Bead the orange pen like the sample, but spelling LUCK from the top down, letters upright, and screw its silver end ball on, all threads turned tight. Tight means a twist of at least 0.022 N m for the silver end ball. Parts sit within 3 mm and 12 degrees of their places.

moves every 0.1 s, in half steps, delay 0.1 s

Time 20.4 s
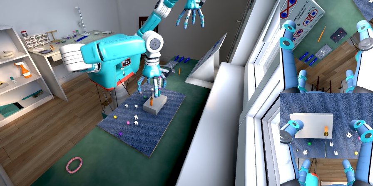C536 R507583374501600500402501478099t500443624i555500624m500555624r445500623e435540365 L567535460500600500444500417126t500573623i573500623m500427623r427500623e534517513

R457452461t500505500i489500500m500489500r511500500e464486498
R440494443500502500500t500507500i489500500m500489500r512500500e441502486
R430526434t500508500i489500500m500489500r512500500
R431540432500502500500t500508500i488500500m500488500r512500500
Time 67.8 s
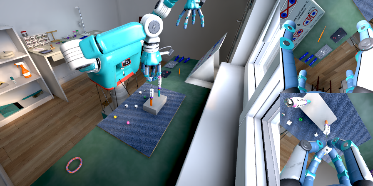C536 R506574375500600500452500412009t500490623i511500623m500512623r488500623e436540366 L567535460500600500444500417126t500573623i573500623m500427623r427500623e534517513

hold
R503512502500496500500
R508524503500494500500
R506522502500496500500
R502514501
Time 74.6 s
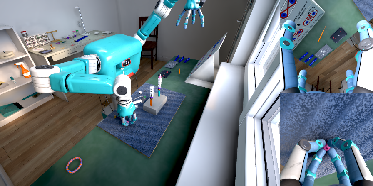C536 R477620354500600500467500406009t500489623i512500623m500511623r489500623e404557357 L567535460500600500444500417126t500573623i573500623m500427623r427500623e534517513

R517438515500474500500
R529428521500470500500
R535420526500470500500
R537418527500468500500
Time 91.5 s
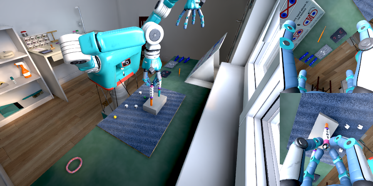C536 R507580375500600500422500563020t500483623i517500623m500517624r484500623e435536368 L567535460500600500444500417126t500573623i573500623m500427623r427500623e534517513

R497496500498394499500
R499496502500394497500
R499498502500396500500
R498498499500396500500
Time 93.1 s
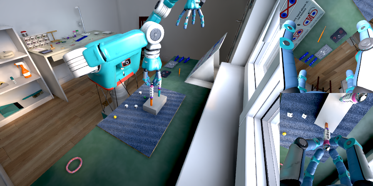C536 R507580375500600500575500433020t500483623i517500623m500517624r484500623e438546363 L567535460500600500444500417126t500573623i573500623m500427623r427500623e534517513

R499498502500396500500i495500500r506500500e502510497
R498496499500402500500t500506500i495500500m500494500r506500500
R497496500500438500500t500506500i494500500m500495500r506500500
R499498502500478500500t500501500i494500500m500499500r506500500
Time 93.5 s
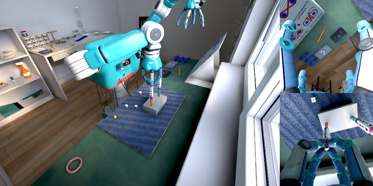C536 R507580375500600500600500503010t500489624i513500624m500512624r488500624e439548363 L567535460500600500444500417126t500573623i573500623m500427623r427500623e534517513

Rt500503498i494500497m500494497r506500497
Rt500507495i490500493m500489493r511500493
R499500502500508500500t500509495i488500492m500487492r513500491
R499498502500544500500m500488493
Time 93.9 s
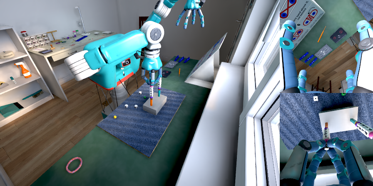C536 R507580375500600500600500502008t500489623i511500623m500511623r490500623e439549363 L567535460500600500444500417126t500573623i573500623m500427623r427500623e534517513

R499498502500584500500r512500493
R499498502500602500500r511500494e495488504
R497498500500604500500
R497498500500604500500
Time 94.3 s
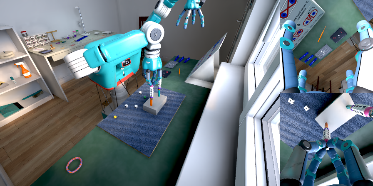C536 R507580375500600500578500437008t500489623i511500623m500511623r490500623e438546363 L567535460500600500444500417126t500573623i573500623m500427623r427500623e534517513

R500498500500606500500
R500498500500606500500e494484505
R499498502500604500500
R497498500500606500500
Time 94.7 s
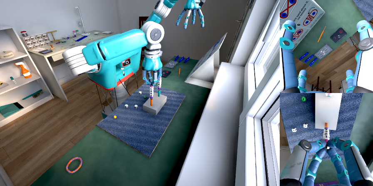C536 R507580375500600500510500400008t500489623i511500623m500511623r490500623e437544364 L567535460500600500444500417126t500573623i573500623m500427623r427500623e534517513

R499498502500606500500
R499498502500606500500
R499498502500604500500e494486505
R497498500500606500500
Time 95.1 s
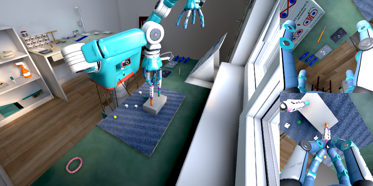C536 R507580375500600500443500418008t500489623i511500623m500511623r490500623e437542365 L567535460500600500444500417126t500573623i573500623m500427623r427500623e534517513

R497498500500606500500
R499498502500604500500
R499498502500606500500e497484508
R499498502500604500500
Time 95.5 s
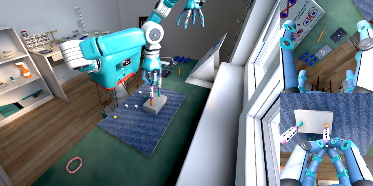C536 R507580375500600500400500493008t500489623i511500623m500511623r490500623e435538367 L567535460500600500444500417126t500573623i573500623m500427623r427500623e534517513

R499498502500604500500
R499498502502606501500
R500498500500606500500
R500498500499604502500e497484510
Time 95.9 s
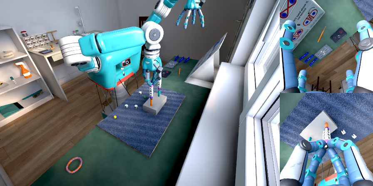C536 R507580375500600500419500559008t500489623i511500623m500511623r490500623e435537367 L567535460500600500444500417126t500573623i573500623m500427623r427500623e534517513

R499498502500604503500
R499498502500606500500
R499498502500606500500
R497500500500606500500e497482510
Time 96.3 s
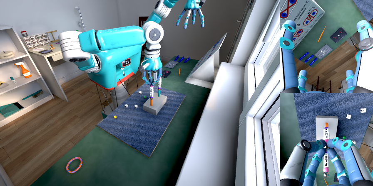C536 R507580375500600500485500599008t500489623i511500623m500511623r490500623e435533369 L567535460500600500444500417126t500573623i573500623m500427623r427500623e534517513

R499500502500606500500
R499500502502606501500
R500500500502604501500
R499500502500606500500
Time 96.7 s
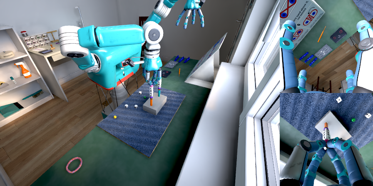C536 R507580375500600500560500580008t500489623i511500623m500511623r490500623e434530372 L567535460500600500444500417126t500573623i573500623m500427623r427500623e534517513

R499500502499598502500t500506497i491500496m500492496r509500496
R499498502500560500500t500502499i497500499m500497499r503500499e502488511
R499498502500522500500t500499500i501500500m500501500r499500500
Rt500498500i502500500m500502500r498500500
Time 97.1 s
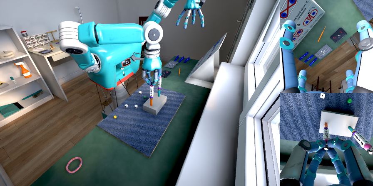C536 R507580375500600500594500534010t500489623i512500623m500512623r489500624e434527374 L567535460500600500444500417126t500573623i573500623m500427623r427500623e534518513

Rt500497500i503500500m500503500r497500500
Rt500496500i504500500m500504500r496500500
hold
Rr497500500
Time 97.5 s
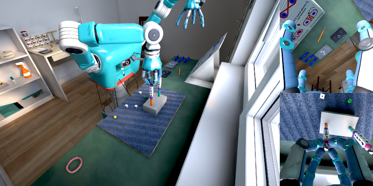C536 R507580375500600500594500534017t500485623i516500623m500515623r486500624e434527374 L567535460500600500444500417126t500573623i573500623m500427623r427500623e534517513

Rt500499500
hold
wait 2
R498498499500492500500
R498498499500456500500
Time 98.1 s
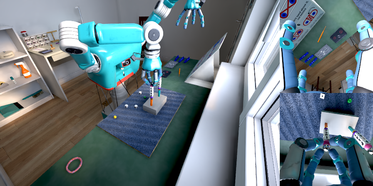C536 R507580375500600500594500535019t500484623i517500623m500516623r484500624e434527374 L567535460500600500444500417126t500573623i573500623m500427623r427500623e534517513

R499498502500416500500
R499496502500396500500
R499496502501394498500
R497498500500394497500e500512490
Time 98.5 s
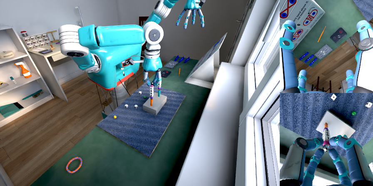C536 R507580375500600500564500577019t500484623i517500623m500516623r484500624e434530372 L567535460500600500444500417126t500573623i573500623m500427623r427500623e534517513

R497498500498394499500
R499496502498394499500
R499496502500392500500
R498498499500394500500
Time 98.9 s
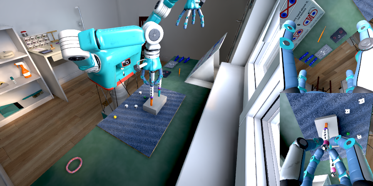C536 R507580375500600500488500599019t500484623i517500623m500516623r484500624e434533370 L567535460500600500444500417126t500573623i573500623m500427623r427500623e534517513

R497498500500394500500e502510494
R499496502498392499500
R499496502498392499500
R499498502500394500500
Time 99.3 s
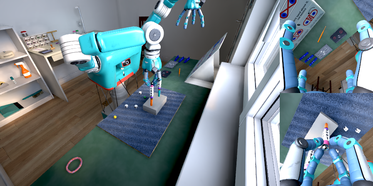C536 R507580375500600500414500552019t500484623i517500623m500516623r484500624e435537367 L567535460500600500444500417126t500573623i573500623m500427623r427500623e534517513

R499498502500394500500
R499496502501394498500e499510494
R497496500501392498500
R497496500500392500500
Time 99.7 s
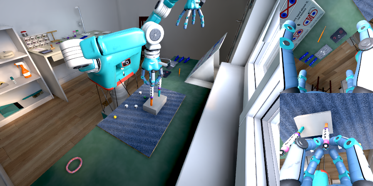C536 R507580375500600500401500484019t500484623i517500623m500516623r484500624e436539366 L567535460500600500444500417126t500573623i573500623m500427623r427500623e534517513

R500498500498394499500
R500498500498394499500e504510495
R497496500500394500500
R498496503500392500500
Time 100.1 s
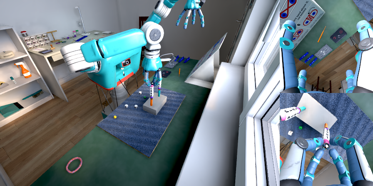C536 R507580375500600500452500412019t500484623i517500623m500516623r484500624e437542365 L567535460500600500444500417126t500573623i573500623m500427623r427500623e534517513

R499498502500394500500
R500498500500394500500e504508498
R499496502500392500500
R499496502498392499500
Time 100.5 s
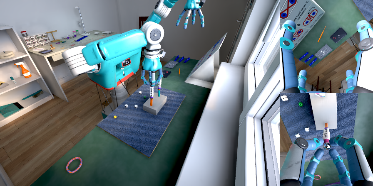C536 R507580375500600500520500402019t500484623i517500623m500516623r484500624e437544364 L567535460500600500444500417126t500573623i573500623m500427623r427500623e534517513

R497498500500400500500
R497498500500438500500
hold
hold
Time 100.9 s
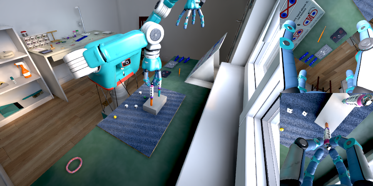C536 R507580375500600500577500436019t500484623i517500623m500516623r484500624e438547363 L567535460500600500444500417126t500573623i573500623m500427623r427500623e534517513

R499496502500500500500
hold
R499496502500492500500
R499498502500456500500
R500498500500416500500t500505500i495500500m500495500r505500500e498504499
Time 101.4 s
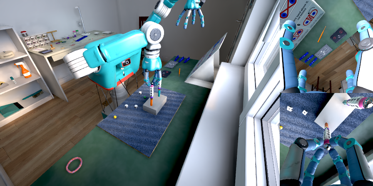C536 R507580375500600500582500442019t500484623i517500623m500516623r484500624e438547363 L567535460500600500444500417126t500573623i573500623m500427623r427500623e534517513

R498498499500398500500i494500500r506500500
R497496500498400499500t500505500m500494500r506500500
R499496502498438499500t500505500i494500500m500494500r507500500
R499496502500478500500t500502499i497500498m500497498r504500498
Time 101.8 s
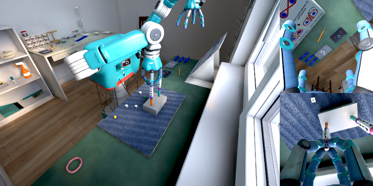C536 R507580375500600500600500503011t500488624i513500624m500513624r488500624e439549363 L567535460500600500444500417126t500573623i573500623m500427623r427500623e534517513

R499498502t500505497i492500495m500492495r508500495
Rt500508495i487500492m500487492r513500492
Rt500508495
hold
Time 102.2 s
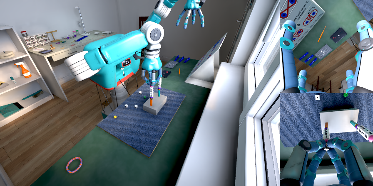C536 R507580375500600500599500512008t500489623i511500623m500511623r489500623e439549363 L567535460500600500444500417126t500573623i573500623m500427623r427500623e534517513

R499496502500524500500m500489494
R499496502500568500500
R499496502500596500500
R497496500500604500500e492484504
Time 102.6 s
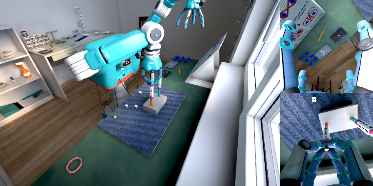C536 R507580375500600500598500479008t500489623i511500623m500511623r490500623e439548363 L567535460500600500444500417126t500573623i573500623m500427623r427500623e534517513

R497498500500606500500
R499498502500608500500
R499498502500608500500
R499496502500608500500
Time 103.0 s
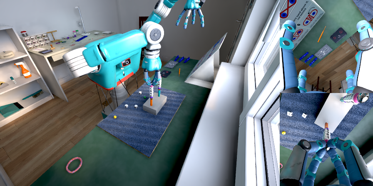C536 R507580375500600500562500421008t500489623i511500623m500511623r490500623e438546364 L567535460500600500444500417126t500573623i573500623m500427623r427500623e534517513

R499496502500606500500e494486505
R497496500500606500500
R497496500500606500500
R500498500500606500500
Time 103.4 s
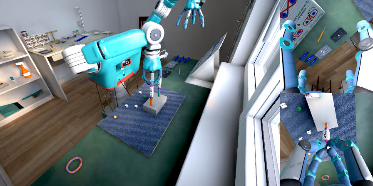C536 R507580375500600500485500401008t500489623i511500623m500511623r490500623e437543365 L567535460500600500444500417126t500573623i573500623m500427623r427500623e534517513

R499498502500608500500e495484506
R499498502500606500500
R499496502500606500500
R499498502500608500500
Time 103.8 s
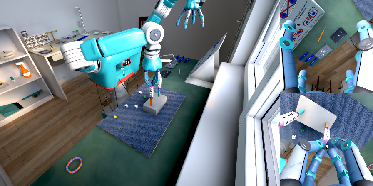C536 R507580375500600500419500442008t500489623i511500623m500511623r490500623e436540366 L567535460500600500444500417126t500573623i573500623m500427623r427500623e534517513

R499498502500606500500
R499496502500606500500e495486506
R499498502500606500500
R499498502500608500500
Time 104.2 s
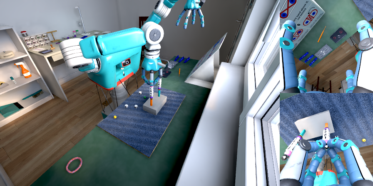C536 R507580375500600500404500528008t500489623i511500623m500511623r490500623e435537367 L567535460500600500444500417126t500573623i573500623m500427623r427500623e534517513

R497498500499608502500e496484509
R497498500499606502500
R499496502500606500500
R500498500500608500500
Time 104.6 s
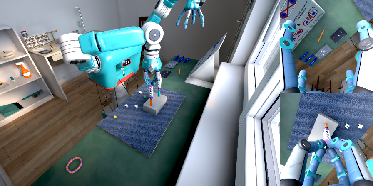C536 R507580375500600500445500584008t500489623i511500623m500511623r490500623e435535369 L567535460500600500444500417126t500573623i573500623m500427623r427500623e534517513

R499498502500608500500e499482512
R499498502502606501500
R499498502500606500500
R499498502500606500500
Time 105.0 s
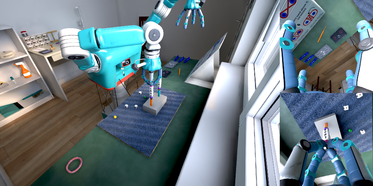C536 R507580375500600500523500597008t500489623i511500623m500511623r490500623e434531371 L567535460500600500444500417126t500573623i573500623m500427623r427500623e534517513

R499498502500606500500
R499498502502606501500e499482514
R499498502502582501500t500504498i494500497m500494497r506500496
R499498502500540500500t500500501i499500500m500499500r501500500
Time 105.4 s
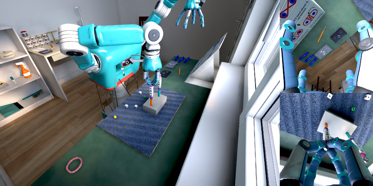C536 R507580375500600500586500551008t500489623i511500623m500511623r490500623e434528373 L567535460500600500444500417126t500573623i573500623m500427623r427500623e534517513

Rt500498500i501500500m500501500r499500500
Rt500497500i503500500m500503500r497500500
Rt500496499i504500499m500504499r496500499
R498498499500500500500
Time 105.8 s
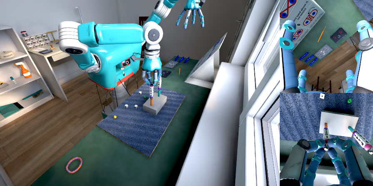C536 R507580375500600500594500535013t500487623i513500623m500513623r487500623e434527374 L567535460500600500444500417126t500573623i573500623m500427623r427500623e534517513

Rm500503500r496500500
R499496502
Ri501500501
hold
R499496502500476500500
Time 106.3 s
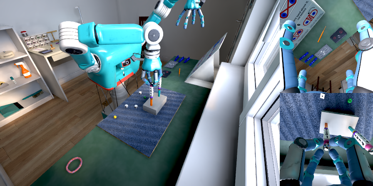C536 R507580375500600500594500534019t500484622i516500623m500516623r483500623e434527374 L567535460500600500444500417126t500573623i573500623m500427623r427500623e534517513

R499496502500432500500t500499501
R497498500498404499500
R497498500498396499500
R497496500500394500500
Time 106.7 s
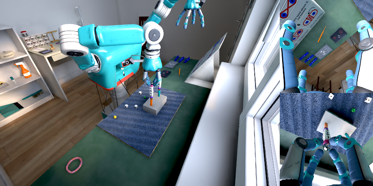C536 R507580375500600500564500577020t500483623i517500623m500516623r483500623e434530371 L567535460500600500444500417126t500573623i573500623m500427623r427500623e534517513

R500496500500392500500e502512491
R500498500500392500500
R499496502501392498500
R497498500500394497500
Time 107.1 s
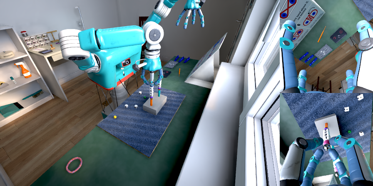C536 R507580375500600500498500600020t500483623i517500623m500516623r483500623e435532370 L567535460500600500444500417126t500573623i573500623m500427623r427500623e534517513

R497498500498394499500e500512493
R499496502498392499500
R499496502500392500500
R497498500500394500500
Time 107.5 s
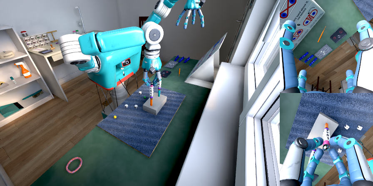C536 R507580375500600500426500567020t500483623i517500623m500516623r483500623e435536368 L567535460500600500444500417126t500573623i573500623m500427623r427500623e534517513

R499498502500394500500e504510495
R499496502500394500500
R499496502500394497500
R500498500500394497500
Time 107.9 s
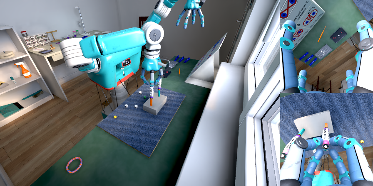C536 R507580375500600500401500484020t500483623i517500623m500516623r483500623e436540366 L567535460500600500444500417126t500573623i573500623m500427623r427500623e534517513

R497498500500392500500e502508497
R499496502500392500500
R499496502498394499500
R498498499498394499500
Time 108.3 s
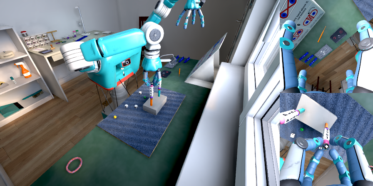C536 R507580375500600500444500417020t500483623i517500623m500516623r483500623e436542365 L567535460500600500444500417126t500573623i573500623m500427623r427500623e534517513

R497498500500394500500
R499496502500394500500
R499496502500394500500e504508498
R499496502500392500500
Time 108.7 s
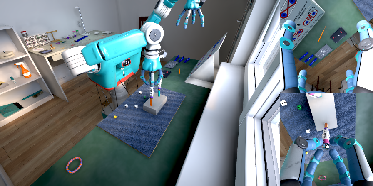C536 R507580375500600500520500402020t500483623i517500623m500516623r483500623e437545364 L567535460500600500444500417126t500573623i573500623m500427623r427500623e534517513

R499496502500392500500
R498498499500418500500
R500498500500460500500
hold
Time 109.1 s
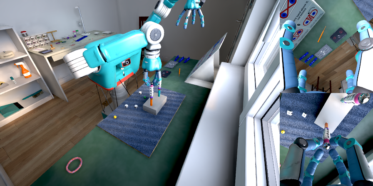C536 R507580375500600500577500436020t500483623i517500623m500516623r483500623e438547363 L567535460500600500444500417126t500573623i573500623m500427623r427500623e534517513

hold
hold
R497496500498456499500e500498500
R497496500498410499500t500505500i495500500m500497501r504500500
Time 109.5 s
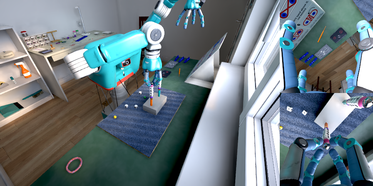C536 R507580375500600500578500437020t500483623i517500623m500516623r483500623e438547363 L567535460500600500444500417126t500573623i573500623m500427623r427500623e534517513

R497498500500394500500t500506500i494500500m500496501r505500500
R499498502500400500500t500506500i494500500m500495500r505500500
R499498502500438500500t500506500i494500500m500494500r505500500
Ri494500499r506500499
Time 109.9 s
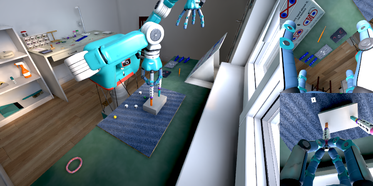C536 R507580375500600500600500509011t500489624i512500624m500513624r487500624e439549362 L567535460500600500444500417126t500573623i573500623m500427623r427500623e534517513

Rt500503498i495500497m500495497r504500498
R500498500500500500500t500506496i491500495m500489494r509500495
Rt500509494i487500492m500486491r513500492
Ri488500493m500487493
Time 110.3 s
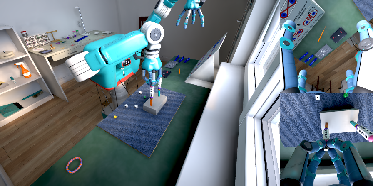C536 R507580375500600500599500513009t500490623i510500623m500512624r488500623e439550362 L567535460500600500444500417126t500573623i573500623m500427623r427500623e534517513

R499498502500508500500
R499498502500544500500t500507496i489500494r512500494e496492502
R499496502500584500500
R497496500500604500500
